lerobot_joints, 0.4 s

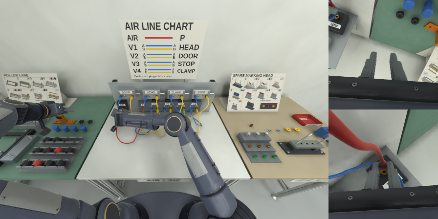R joints -32 78 33 55 -105 42 118, 620 305 76, 75 37 -55, 1 82 57, 14. L joints 22 4 -18 91 31 40 -50, 488 507 226, 75 -1 -66, -16 97 -19, 25. Torso joints 456. Base. Camera 56 1 626, 74 -1 -67, -1 -100 0
{"right_j1.pos": -32.4, "right_j2.pos": 78.1, "right_j3.pos": 32.5, "right_j4.pos": 55.0, "right_j5.pos": -105.3, "right_j6.pos": 41.6, "right_j7.pos": 118.0, "right_grip.pos": 13, "left_j1.pos": 22.3, "left_j2.pos": 4.1, "left_j3.pos": -18.1, "left_j4.pos": 90.9, "left_j5.pos": 30.6, "left_j6.pos": 40.2, "left_j7.pos": -50.0, "left_grip.pos": 23, "t1.pos": 455.5, "forward.pos": 0.0, "left.pos": 0.0, "turn_left.pos": 0.0}

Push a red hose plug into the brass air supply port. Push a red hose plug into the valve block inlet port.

{"right_j1.pos": -32.1, "right_j2.pos": 75.7, "right_j3.pos": 32.4, "right_j4.pos": 58.7, "right_j5.pos": -105.8, "right_j6.pos": 42.3, "right_j7.pos": 120.1, "right_grip.pos": 0, "left_j1.pos": 22.2, "left_j2.pos": 4.1, "left_j3.pos": -18.0, "left_j4.pos": 90.9, "left_j5.pos": 30.4, "left_j6.pos": 40.1, "left_j7.pos": -49.8, "left_grip.pos": 23, "t1.pos": 455.6, "forward.pos": 0.3, "left.pos": 0.0, "turn_left.pos": 0.0}
